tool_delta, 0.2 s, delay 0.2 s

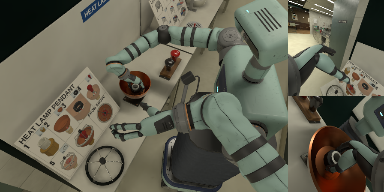R -43 863 630, 0 100 0, 98 0 -22, 48, tips 14 9 104, 18 69 105, 3 69 105. L -34 421 221, -67 53 52, 66 13 74, 81, tips 13 10 103, 18 -89 104, 3 -89 105. Base. Camera 935, 0 83 56, 100 0 0

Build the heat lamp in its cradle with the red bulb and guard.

R499501501501500601485t501524496i499485498m500491498 L500501500500500500500 B500500500
